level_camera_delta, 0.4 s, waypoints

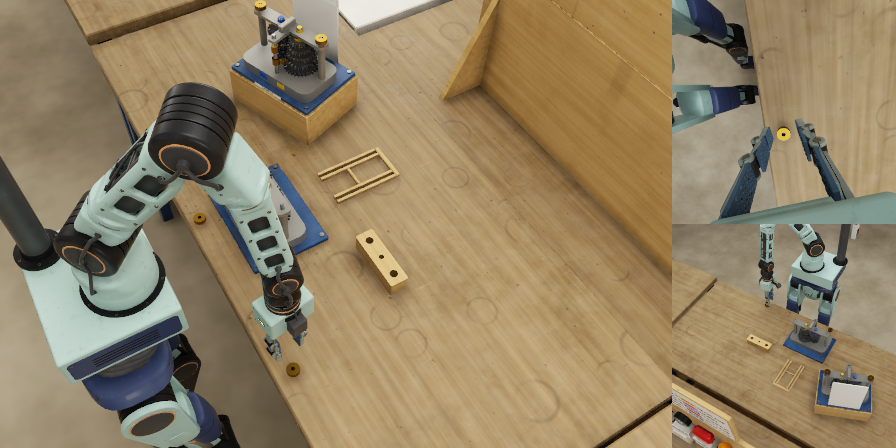R -91 1224 583, -1 100 1, 78 0 63, 41. Base. Camera 1301, 0 81 58, 100 0 0

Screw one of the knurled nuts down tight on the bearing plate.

R506512479499509499500 B500500500
